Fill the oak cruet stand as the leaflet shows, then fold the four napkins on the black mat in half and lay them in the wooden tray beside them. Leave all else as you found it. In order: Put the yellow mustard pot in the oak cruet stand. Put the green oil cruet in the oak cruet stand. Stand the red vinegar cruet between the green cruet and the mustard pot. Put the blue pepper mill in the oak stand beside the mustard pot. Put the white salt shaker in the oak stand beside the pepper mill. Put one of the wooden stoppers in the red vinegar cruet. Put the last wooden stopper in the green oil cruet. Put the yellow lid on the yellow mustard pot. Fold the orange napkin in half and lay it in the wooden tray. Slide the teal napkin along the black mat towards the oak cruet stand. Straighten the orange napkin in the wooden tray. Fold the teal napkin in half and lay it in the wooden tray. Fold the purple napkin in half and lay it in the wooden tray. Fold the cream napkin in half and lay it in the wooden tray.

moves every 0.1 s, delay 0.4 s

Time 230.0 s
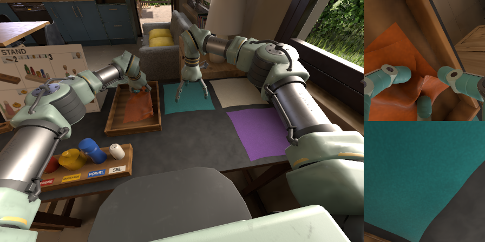C548 R510602385500600500517500401142t500418647i571541646m429541646e558542333 L443611409493584554485446583036t500526647i523487647m477487646e422557311 E490548

L500480490499500500500
L499478484497500499500
L497476477495500499500
L495475470492500499500
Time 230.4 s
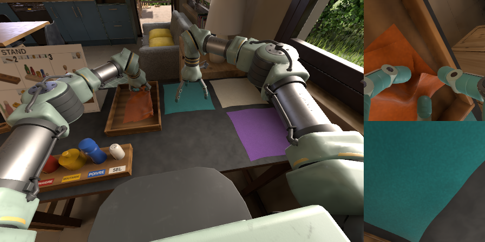C548 R510602385500600500517500401142t500418647i571541646m429541646e558542333 L443607409493584554485446583036t500526647i523487647m477487646e421554311 E490548

L495474465491500498500
L495474463490500498500
L496476464491500498500
L496478467492500499500
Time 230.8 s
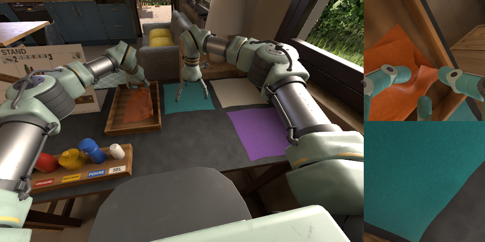C548 R510602385500600500517500401142t500418647i571541646m429541646e558542333 L443601404493586551485448584036t500526647i523487647m477487646e415549309 E490548

L497483474493500499500
L498487481
hold
L500496494498500500500
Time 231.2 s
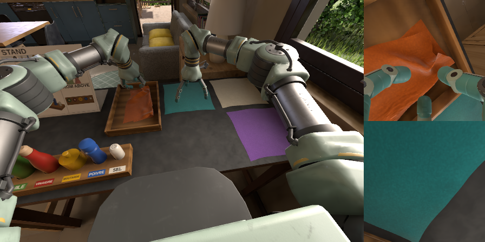C548 R510602385500600500517500401142t500418647i571541646m429541646e559542333 L441593393495590542484457589036t500526647i523487647m477487646e408542306 E490548

hold
hold
hold
L501500502501500501500
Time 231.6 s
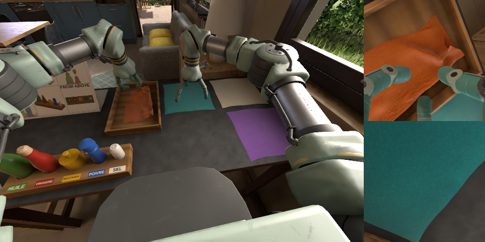C548 R510602385500600500517500401142t500418647i571541646m429541646e558542333 L441590387495592538484462591036t500526647i523487647m477487646e406539304 E490548

L502502506502500502500
L504507513503500503500
L505511519504500505500
L507514524505501506500
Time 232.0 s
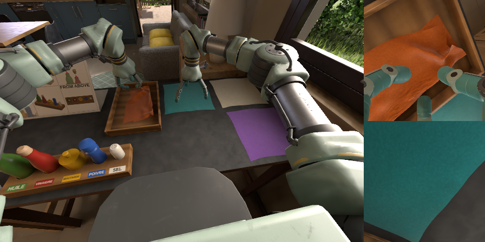C548 R510602385500600500517500401142t500418647i571541646m429541646e558542333 L441590387495593537484463591036t500526647i523487647m477487646e407539305 E490548

L507514527506501507500
L508514528507501507500
L508515529507500507500
L508515529507500507500
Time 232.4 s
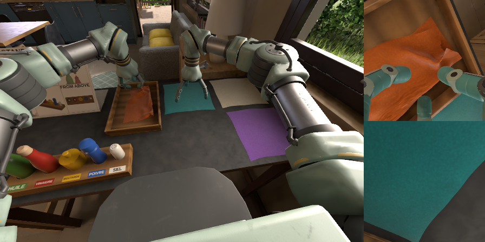C548 R510602385500600500517500401142t500418647i571541646m429541646e559542333 L442593393491591540486459590036t500526647i523487647m477487646e412541307 E490548

L507515528507500507500
L506515523506501506500
L504514517505501505500
L502514509
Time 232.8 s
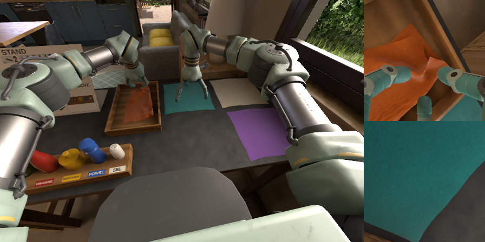C548 R510602385500600500517500401142t500418647i571541646m429541646e558542333 L444598403485587547490452587036t500526647i523487647m477487646e423546311 E490548

L500513504
L499513500
L499513498
L498512497
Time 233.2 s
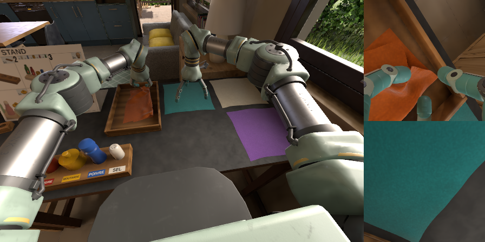C548 R510602385500600500517500401142t500418647i571541646m429541646e558542333 L446603410480583551494447584036t500526647i523487647m477487646e431550313 E490548

L496510497
L493507497
L490504496
L487501495
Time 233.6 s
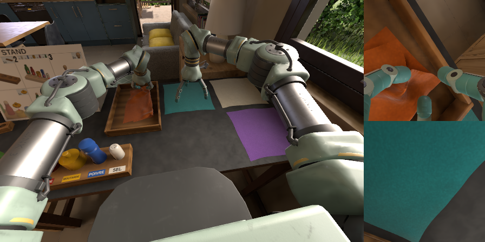C548 R510602385500600500517500401142t500418647i571541646m429541646e558542333 L445608411480583552494446584036t500526647i523487647m477487646e432553314 E490548

L486499495
L485499495
L485498495
L485498495
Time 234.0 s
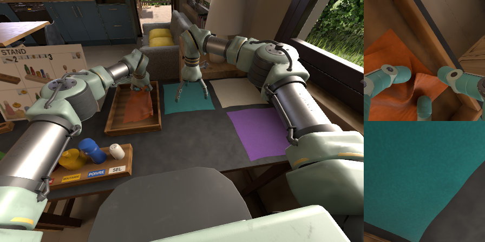C548 R510602385500600500517500401142t500418647i571541646m429541646e558542333 L443610410480583552494446584036t500526647i523487647m477487646e430555313 E490548

L485498495
L486499496
L485499496
L485499496
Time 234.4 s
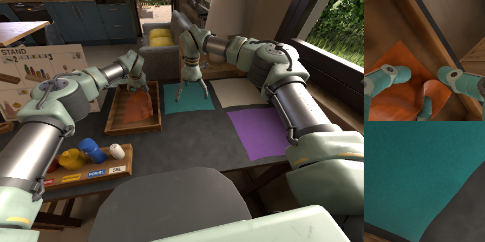C548 R510602385500600500517500401142t500418647i571541646m429541646e558542333 L438610409480583552494446584036t500526647i523487647m477487646e425554312 E490548

L485499495
L485498495
L486498495
L486498496
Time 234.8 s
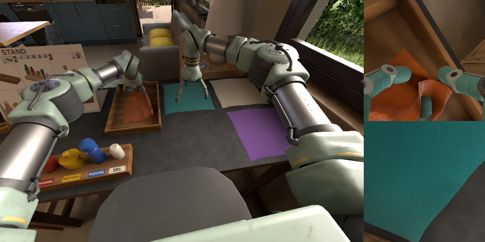C548 R510602385500600500517500401142t500418647i571541646m429541646e558542333 L433610409480583552494446584036t500526647i523487647m477487646e421554311 E490548

L486497495
L489494495499500499500
L491489493
L494482492498499498500
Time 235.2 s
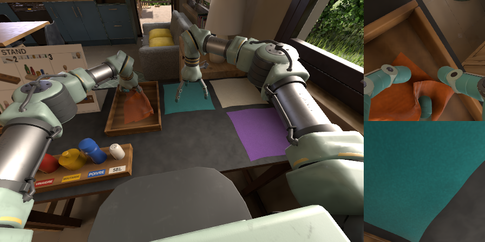C548 R510602385500600500517500401142t500418647i571541646m429541646e559542333 L428610408480583552494446584036t500526647i523487647m477487646e417554310 E490548

L498476491498500497500
L500473491498500496500
L501473491498500496500
L501478492498499497500
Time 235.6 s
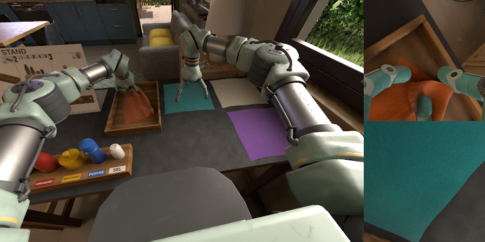C548 R510602385500600500517500401142t500418647i571541646m429541646e559542333 L425608406480584551493447584036t500526647i523487647m477487646e414553309 E490548

L501483494
L501490496499500499500
hold
L500497498
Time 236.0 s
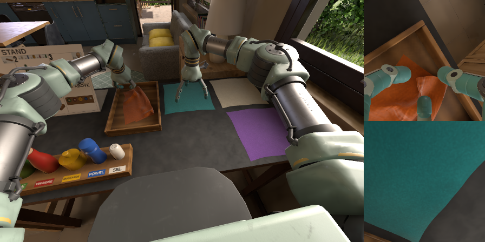C548 R510602385500600500517500401142t500418647i571541646m429541646e559542333 L425600404484586549491449586036t500526647i523487647m477487646e412548308 E490548

hold
hold
R500501498
R500503499
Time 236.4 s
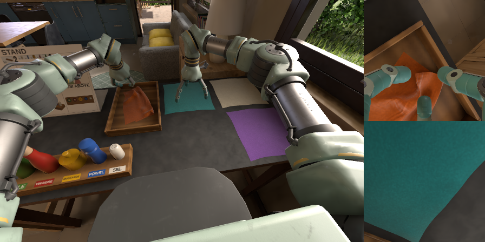C548 R510602385500600500517500401142t500418647i571541646m429541646e558542333 L426598404485586548490450586036t500526647i523487647m477487646e412546308 E490548

R500508499
R499512499
R498516499
R498518499
R498518500
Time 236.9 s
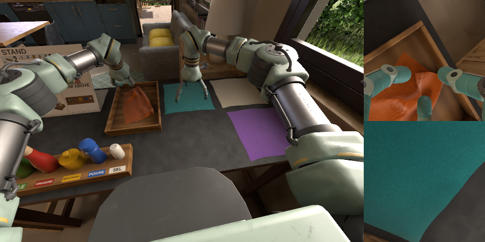C548 R510603385500600500517500401142t500418647i571541646m429541646e558543333 L425598404485586548490450586036t500526647i523487647m477487646e412546308 E490548

R499517499
R499515499
R500512499
R500509499
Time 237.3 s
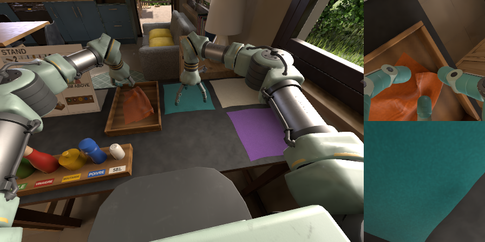C548 R510609385500600500517500401142t500418647i571541646m429541646e558546333 L425598404484586548490450586036t500526647i523487647m477487646e412546308 E490548

R500507499
R500505499
R500504499
hold
